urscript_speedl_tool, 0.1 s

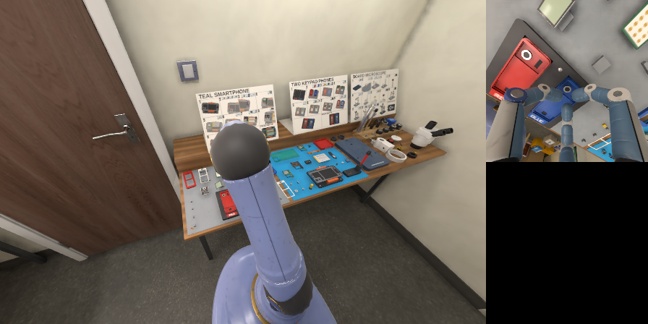R -10 611 468, 1 100 0, 83 -1 56, 17, tips 0 -16 132, 14 9 132, -14 9 133. Base. Camera 647, 0 69 72, 100 0 0

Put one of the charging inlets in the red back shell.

speedl(in_tool([-0.019, 0.047, -0.014, 0.00, 0.00, 0.13]), a=5)
rq_move(224)
set_thumb([0.000, 0.000, 0.000])
set_index([0.000, 0.000, 0.000])
set_middle([0.000, 0.000, 0.000])
set_base([0.000, 0.000, 0.00])
